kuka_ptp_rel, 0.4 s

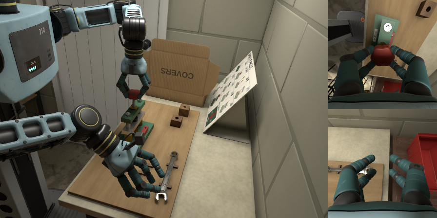R joints 87 74 -105 127 -153 59 -8, 533 -288 993, 76 -9 -65, -11 -99 0, 29, tips 19 -22 131, 19 23 131, -19 23 131, -19 -23 131. L joints 101 27 -93 105 -80 89 79, 417 44 1057, 0 0 -100, 100 3 0, 30, tips 19 23 130, 19 -23 131, -19 -21 130, -19 23 130. Torso joints 739. Base. Camera 563 -669 1443, -4 85 -52, 99 9 7

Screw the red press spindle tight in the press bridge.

R: PTP_REL {A1 -0.01, A2 -0.04, A3 -0.01, A4 -0.09, A5 0.02, A6 -0.06, A7 -0.01}
R: GRIP(29.0)
L: PTP_REL {A1 -2.46, A2 0.21, A3 2.38, A4 0.37, A5 -2.05, A6 1.60, A7 -49.32}
L: GRIP(15.5)
